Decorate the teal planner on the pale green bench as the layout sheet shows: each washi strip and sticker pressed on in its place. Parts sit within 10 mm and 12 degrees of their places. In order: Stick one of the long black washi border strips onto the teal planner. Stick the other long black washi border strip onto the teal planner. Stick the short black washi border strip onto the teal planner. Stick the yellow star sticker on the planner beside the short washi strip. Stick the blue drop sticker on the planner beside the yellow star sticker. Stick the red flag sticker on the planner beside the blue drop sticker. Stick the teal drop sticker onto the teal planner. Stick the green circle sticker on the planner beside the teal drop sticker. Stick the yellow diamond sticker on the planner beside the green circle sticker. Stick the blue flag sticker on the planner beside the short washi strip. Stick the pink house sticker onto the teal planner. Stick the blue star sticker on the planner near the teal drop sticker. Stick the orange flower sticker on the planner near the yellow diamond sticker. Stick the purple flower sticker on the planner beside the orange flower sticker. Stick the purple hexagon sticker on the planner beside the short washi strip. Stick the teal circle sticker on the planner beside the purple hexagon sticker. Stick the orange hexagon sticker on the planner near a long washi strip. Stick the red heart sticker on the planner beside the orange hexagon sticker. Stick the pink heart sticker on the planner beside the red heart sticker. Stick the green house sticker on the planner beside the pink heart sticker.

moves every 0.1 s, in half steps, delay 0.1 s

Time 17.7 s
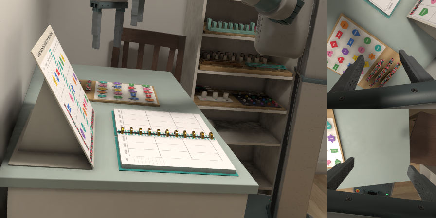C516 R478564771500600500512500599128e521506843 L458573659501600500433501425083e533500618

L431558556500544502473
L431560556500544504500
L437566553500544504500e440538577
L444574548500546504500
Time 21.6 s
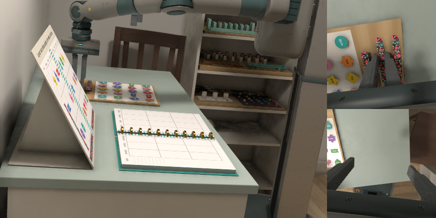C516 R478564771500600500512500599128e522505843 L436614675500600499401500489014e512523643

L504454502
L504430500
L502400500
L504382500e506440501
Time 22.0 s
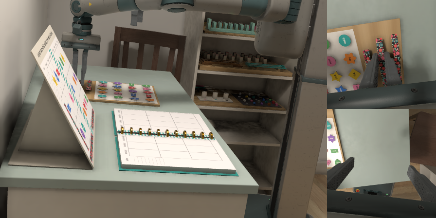C516 R478563771500600500512500599128e522505843 L436608675500600500401500489014e513520642

L510370499
L527372493
L561400481
L593434467
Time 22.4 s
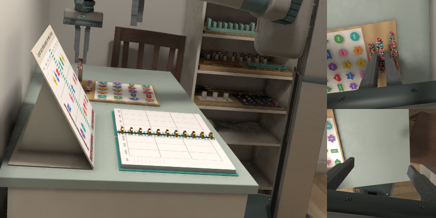C516 R478564771500600500512500599128e522505843 L438588674500600500401500489014e515509639

L618468456e574478402
L629486453e580490401
L633496454e584498405
L632500456500498498500e587508410
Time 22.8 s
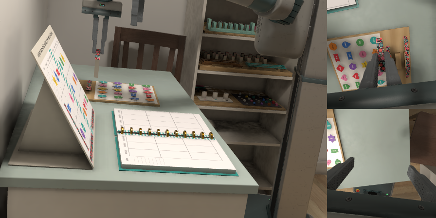C516 R478563771500600500512500599128e522505843 L455579668499600499401499489014e528503623

L632500456e589514416
L633500454e592516422
L633500454500498496500
L633500454
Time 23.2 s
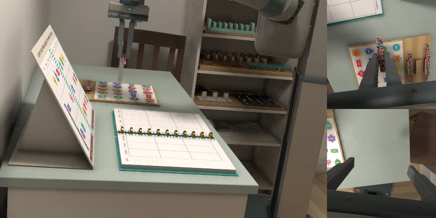C516 R478564771500600500512500599128e522505843 L477579660499600499401498489014e544505607

L633498454
L632500456
L631498453
L631500453500498498500
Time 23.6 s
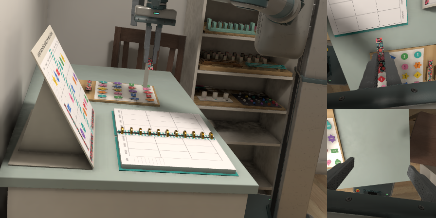C516 R478564771500600500512500599128e522506843 L499579651499600500401499488014e563511594

L631500453
L633500454
L631502453
L625506453e627572483
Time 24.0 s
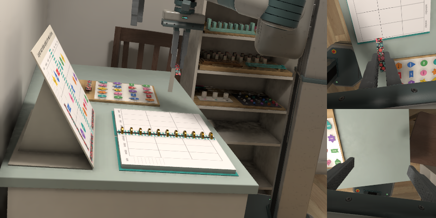C516 R478564771500600500512500599128e522506843 L521579643499600500401499487014e585521586

L600514454e606564493
L571522460500498498500
L540520473
hold
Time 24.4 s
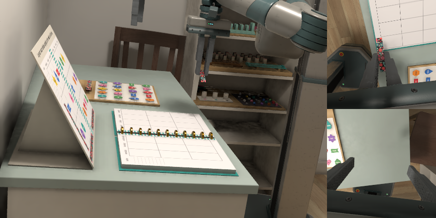C516 R478563771500600500512500599128e522506843 L539581635499600500401499487014e605532584

hold
hold
hold
L503512490
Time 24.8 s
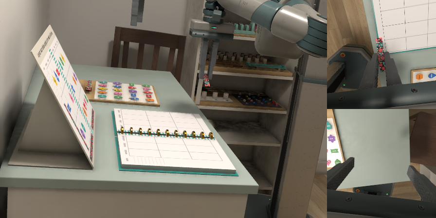C516 R478564771500600500512500599128e522506843 L541583633500600500401500486014e608534584

L505530478
L507548463
L508558449e546526506
L509560439e554530506
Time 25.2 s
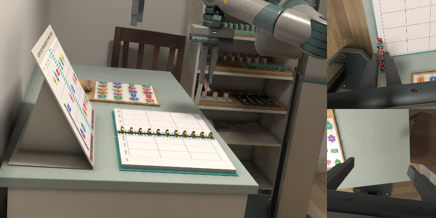C516 R478564771500600500512500599128e522506843 L541587630500600500401500486014e611536584

L510560431e551528508
L513558429e551520508
L513558429e541518509
L512560433e537516509
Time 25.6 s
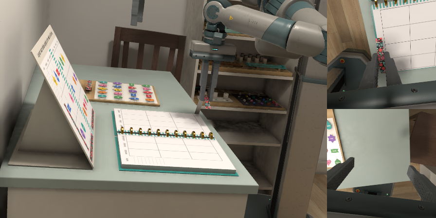C516 R478564771500600500512500599128e522506843 L543598618500600501401500486014e621540586

L511564439e529514508
L510560455e524508505
L506550470e512506503
L504532484
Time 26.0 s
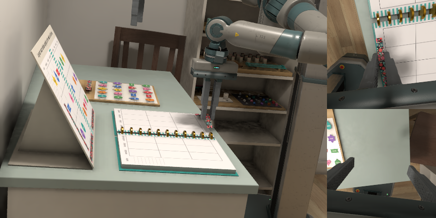C516 R478564771500600500512500599128e522506843 L544609608500600501401500486014e627543587

L503518494
hold
hold
hold
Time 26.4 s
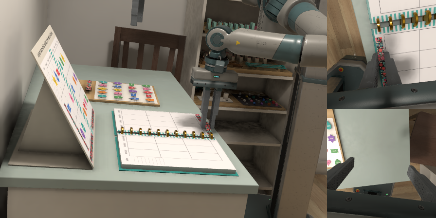C516 R478564771500600500512500599128e521506843 L545614605500600500401500486014e628543587

L502498502500500500510
L502498502500500500508
hold
hold
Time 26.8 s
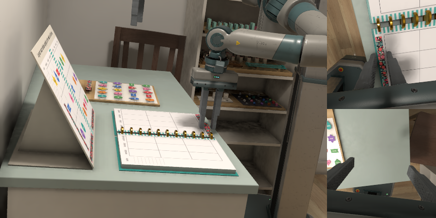C516 R478564771500600500512500599128e521506843 L545614606500600500401500486022e628543587

L502496500
L502488500
L502480500
L502480498
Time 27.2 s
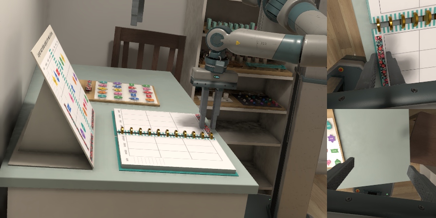C516 R478564771500600500512500599128e521506843 L545614605500600500401500486022e628543587

L502484496500500500484
L503492492
L503498492
L505506495
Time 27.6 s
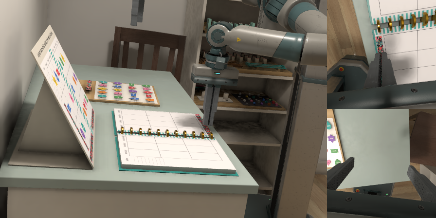C516 R478564771500600500512500599128e521505843 L545611605500600500401500486003e628543587

L502512498
L502520500
L502524502e496504500
L502518502e498506500
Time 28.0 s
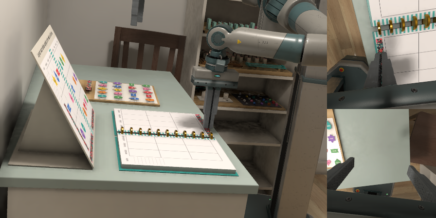C516 R478564771500600500512500599128e521505843 L545613604500600500401500486003e628543587

hold
hold
hold
L502496500
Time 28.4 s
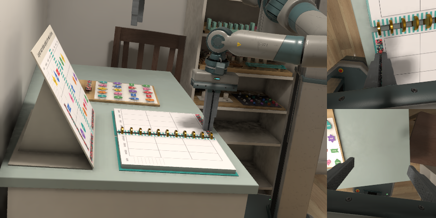C516 R478563771500600500512500599128e521506843 L545615604500600500401500486003e628544587

L504486497
L507482475
L510486455e514504504
L509502459
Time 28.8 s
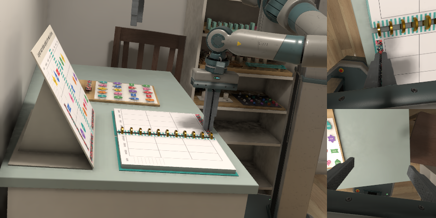C516 R478564771500600500512500599128e521506843 L545614602500600500401500486003e629543588

L505518476
L503518494
L502508500
L502496502
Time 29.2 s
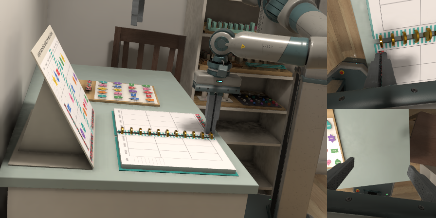C516 R478563771500600500512500599128e521505843 L546615597500600500401500486003e630544588

L501486506
L499480528e492498497
L494480554e480498496
L491488573e473494493
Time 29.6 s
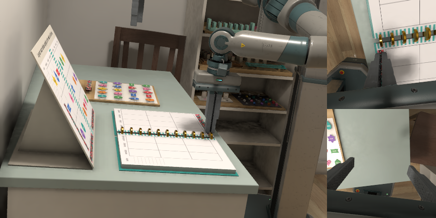C516 R478564770500600500512500599128e521506843 L546614598500600500401500486003e630544588

L491498577e467492492
L495512556
L498522530
L501520508
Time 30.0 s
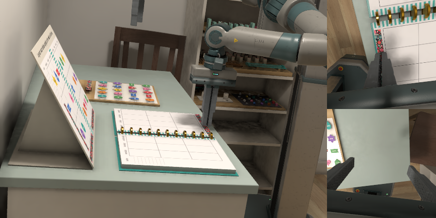C516 R478564771500600500512500599128e522506843 L544613610500600500401500486003e626543587

L504508502
L504496502
L503486506
L499482528
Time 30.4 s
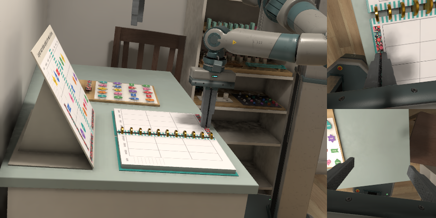C516 R478563771500600500512500599128e521506843 L544615611500600500401500486003e625542587

L496486550e472492495
L496502546e472494495
L499518528e478498497
L499518508
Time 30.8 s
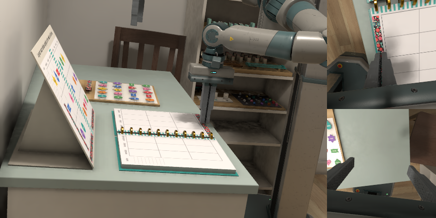C516 R478563771500600500512500599128e522505843 L543613617500600500401500486003e622541586

L502508502
L502496502
L501486506
L499482528
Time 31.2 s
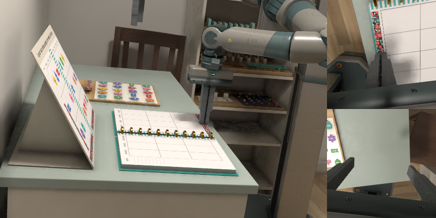C516 R478563771500600500512500599128e521506843 L543615618500600500401500486003e622541586

L496484550
L496502546e461466491
L499518528e468472494
L501520508
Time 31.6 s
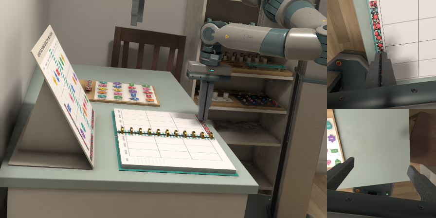C516 R478564771500600500512500599128e522506843 L542613624500600500401500486003e618539585

L502508502
L502496502
L501486506
L499482528
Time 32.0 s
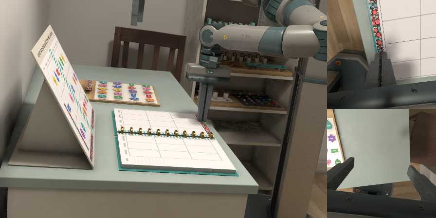C516 R478563771500600500512500599128e521506843 L542615625500600500401500486003e616537585

L494486550
L496502548
L499518528
L501518508e484486498
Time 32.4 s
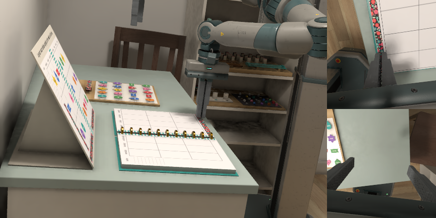C516 R478564771500600500512500599128e522506843 L541613631500600500401500486003e611534584

hold
L502496500
L501486506
L499484528
